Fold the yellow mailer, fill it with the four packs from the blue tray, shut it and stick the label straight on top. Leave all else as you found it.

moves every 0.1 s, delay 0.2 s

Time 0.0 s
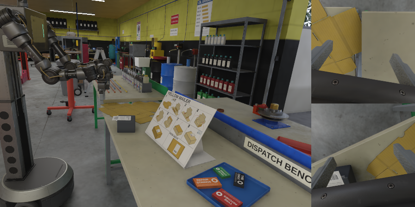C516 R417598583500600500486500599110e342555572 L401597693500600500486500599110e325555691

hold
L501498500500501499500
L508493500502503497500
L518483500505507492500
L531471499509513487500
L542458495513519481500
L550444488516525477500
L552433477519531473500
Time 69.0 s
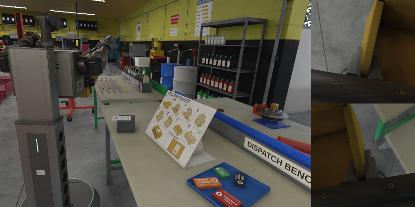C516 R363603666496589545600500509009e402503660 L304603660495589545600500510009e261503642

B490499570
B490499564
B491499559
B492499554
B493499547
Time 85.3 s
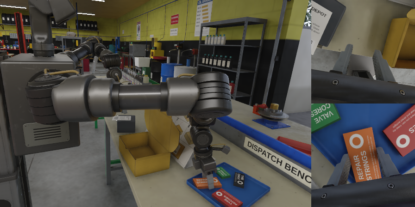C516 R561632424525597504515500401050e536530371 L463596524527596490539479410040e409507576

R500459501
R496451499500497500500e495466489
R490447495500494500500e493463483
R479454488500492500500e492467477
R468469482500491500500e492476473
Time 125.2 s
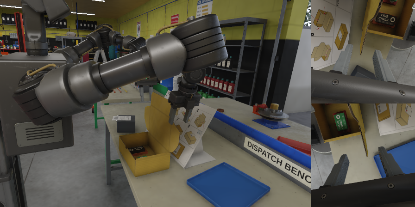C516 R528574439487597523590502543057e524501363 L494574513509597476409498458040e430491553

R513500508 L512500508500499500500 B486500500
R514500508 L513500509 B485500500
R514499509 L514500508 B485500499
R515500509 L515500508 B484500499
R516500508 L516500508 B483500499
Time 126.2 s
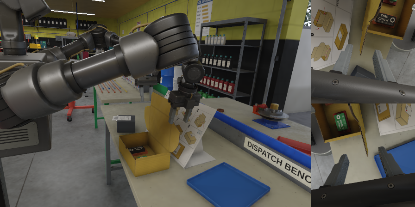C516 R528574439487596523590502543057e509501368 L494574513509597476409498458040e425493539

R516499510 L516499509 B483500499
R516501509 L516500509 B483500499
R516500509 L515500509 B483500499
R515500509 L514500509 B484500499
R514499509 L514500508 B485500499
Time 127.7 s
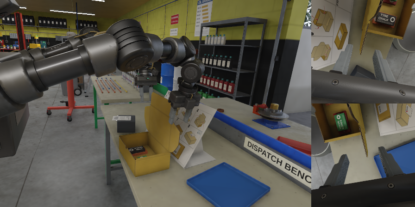C516 R528574440487596523590502543057e485504385 L494574513509597476409498458040e422500515

R502500501 L502500501
hold
hold
hold
hold
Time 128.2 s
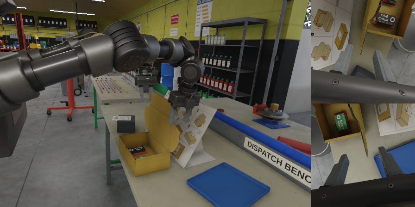C516 R528574440487596523590502543057e484504386 L494574513509597476409498458040e422500514

hold
R500507502500500500470 L500507498500499500488
R500516505 L501515496
R498527508500501500500 L502527494
R497532509 L504532493500499500500
R496531507 L504531493
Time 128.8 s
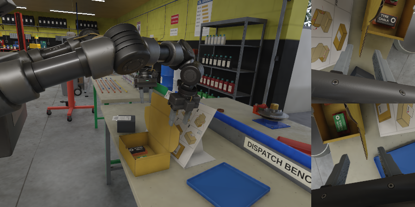C516 R528579441487596523590502543040e484507387 L495579512509597476410498457028e422503515

R497524505 L503523494
R498513503 L501513496
hold
hold
hold
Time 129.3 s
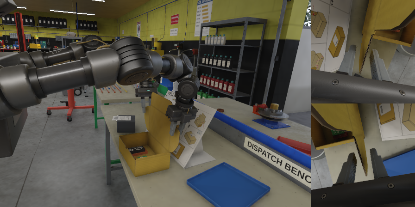C516 R527589444487596523591502542027e486513386 L496589509509597476410498456028e424509516

hold
R500500500500500500472 L500500500500500500472
hold
hold
hold
hold
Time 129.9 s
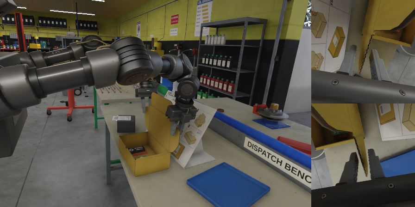C516 R527589444487596523591502542006e486513386 L496589509509597476410498456012e424509516

hold
R499500499499504500500 L499499499500496500500
R496500499499512500500 L497499498500488500500
R493500498499522500500 L494499496500478500500
R489500497499531499500 L492499493500469500500
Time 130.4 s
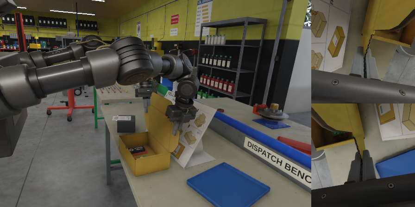C516 R526589444488597523593502536002e487513384 L495589509511597477413498451002e423508517

R488500498499536500500 L492499491500464500500
R487500499499538500500 L493499490500461500500
R488500501499539500500 L494500489500461501500
R488500503499540500500e501500497 L496500489500461501500
R488500505499540500500e497493506 L497500488500461501500
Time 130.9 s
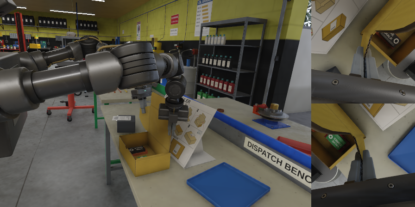C516 R521589443504597525598501480002e491515371 L492589506521597487454499411002e417509527

R489500506498540500500e493487514 L498500488500460501500
R489500507498539500500e490484520 L499500487501461501500
R491500508498539500500e488485526 L501500487501461501500
R490501508500536499500e488486524 L500500487501464498500e512494481
R489502505502531496500e491490517 L498502488502469495500e508492485
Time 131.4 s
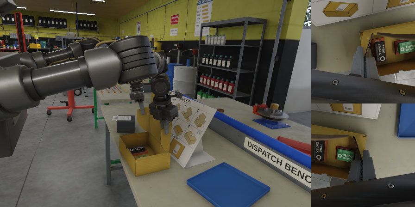C516 R516589446518597517566501425002e489510377 L491589500524597503517499401002e420510523

R487505501505523490500e497496504 L493505489505478489500
R484509496508514485500e502501494 L488508489507487484500
R483512493510506482500 L484511490509494481500
R483514491510502480500 L483513491511498479500
R484516491510501479500 L484515492511499479500e507505493
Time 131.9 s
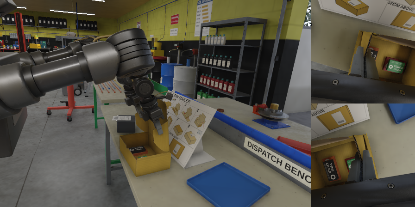C516 R510591446542589518537502407002e488508378 L487591495540589521548499413002e420508522

R485517491510501478500e493505524 L485517492512500478500e515501479
R487517493509500480500e488503535 L486517493511500480500e521501467
R489514494507500484500e484502540 L489514495509500484500e523500460
R493509496505500490500e485502534 L493509497505499489500e518500465
R497505498502500495500 L497505498
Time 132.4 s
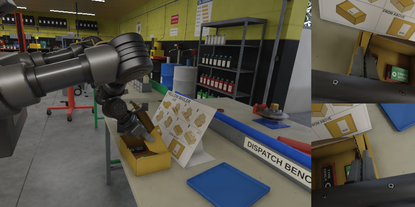C516 R503598443569565531538504407002e485511388 L480598491568566534547496412002e427510511

hold
R500500500 L500500500500500500500
hold
hold
R500500500500501500518
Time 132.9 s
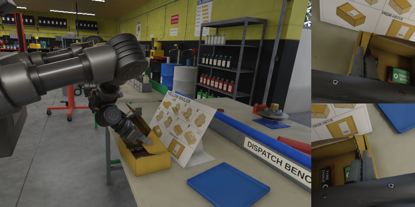C516 R502599443572561532538504408002e483511393 L479599491570562535548496412002e429510506

hold
hold
hold
R499499500500500501500
R493495497e494488504
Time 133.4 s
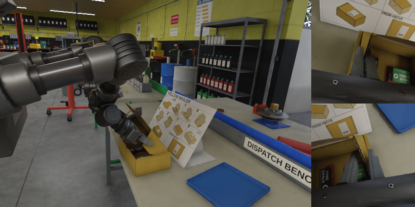C516 R502599443572561532537504407020e482511394 L479599491570562535548496412002e429510506

R485490493499499502500e486474509
R475484488498499503500e475461516
R467480484497499505500e473457512
R458479480496499509500e476457502
R451478477494499514500
